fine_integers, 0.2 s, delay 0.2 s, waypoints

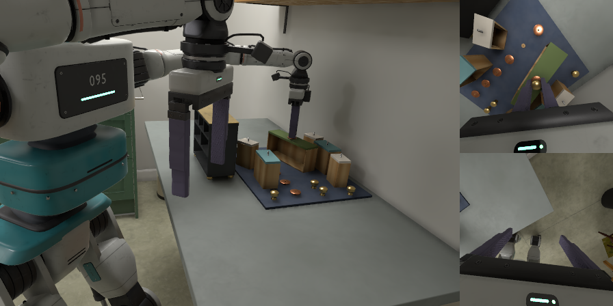R 429 -98 261, 0 0 -100, 0 -100 0, 128. L 443 650 118, 1 0 -100, -10 100 0, 24. Base. Camera 650 -578 497, -32 88 -36, 93 36 6
42897,-9790,26058,-31389,14,-29,12800,44314,64982,11806,-1520,31303,-5,2410,0,0,0

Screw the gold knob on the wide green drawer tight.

42878,-9742,25987,-31399,13,-18,12800,44223,65024,11285,1303,31391,16,1223,8,-9,-2
